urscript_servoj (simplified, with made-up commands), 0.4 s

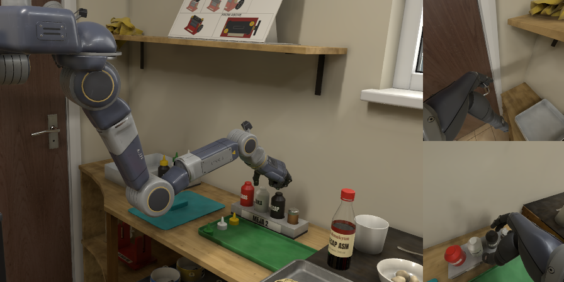R joints 15 31 -5 73 6 -55 45, 668 -278 155, 39 41 -83, 73 -69 1, 62, tips 15 8 125, 24 86 126, 6 85 126, -10 40 64, -22 40 57. L joints 89 98 -61 111 64 -98 107, 437 458 462, 47 -7 -88, -14 -99 0, 96, tips 15 12 123, 21 -106 124, 4 -106 125, -13 -107 122, -28 -104 102. Torso joints 713. Base. Camera -383 -975 602, 72 65 -25, 68 -73 5
right: servoj([0.2595, 0.5361, -0.0930, 1.2827, 0.0961, -0.9573, 0.7826])
right: rq_move(89)
right: set_thumb([0.015, 0.008, 0.125])
right: set_index([0.024, 0.086, 0.126])
right: set_middle([0.006, 0.085, 0.126])
right: set_ring([-0.010, 0.040, 0.064])
right: set_little([-0.022, 0.040, 0.057])
left: servoj([1.5448, 1.7074, -1.0677, 1.9344, 1.1200, -1.7099, 1.8693])
left: rq_move(0)
left: set_thumb([0.015, 0.012, 0.123])
left: set_index([0.021, -0.106, 0.124])
left: set_middle([0.004, -0.106, 0.125])
left: set_ring([-0.013, -0.107, 0.122])
left: set_little([-0.028, -0.104, 0.102])
set_torso([0.713])
set_base([0.000, 0.000, 0.0000])

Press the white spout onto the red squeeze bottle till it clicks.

right: servoj([0.2042, 0.4041, -0.0968, 1.4887, -0.0169, -1.0316, 0.9214])
right: rq_move(88)
right: set_ring([-0.010, 0.040, 0.065])
right: set_little([-0.021, 0.039, 0.059])
left: servoj([1.5414, 1.7079, -1.0702, 1.9318, 1.1186, -1.7093, 1.8700])
set_base([0.000, 0.000, 0.0001])
